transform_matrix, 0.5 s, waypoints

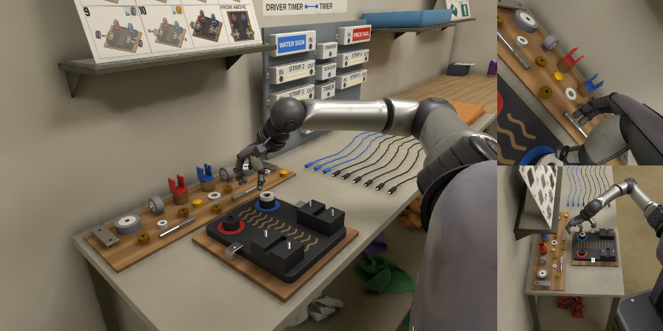R 462 -337 71, 0 2 -100, 94 -35 0, 41, tips 13 12 105, 20 66 106, 6 65 105, -8 34 55. Base. Camera 173 305 426, 38 -83 -40, -92 -40 -5
matrix: 0.348 0.938 0.004 0.462 0.937 -0.348 0.021 -0.337 0.021 -0.003 -1.000 0.071; gripper: 0.041; thumb: 0.013 0.012 0.105; index: 0.020 0.066 0.106; middle: 0.006 0.065 0.105; ring: -0.008 0.034 0.055
base: 0.000 0.000 0.000

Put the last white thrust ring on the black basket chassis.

matrix: -0.504 0.864 0.001 0.570 0.864 0.504 0.004 -0.355 0.003 0.003 -1.000 0.058; middle: 0.006 0.066 0.105
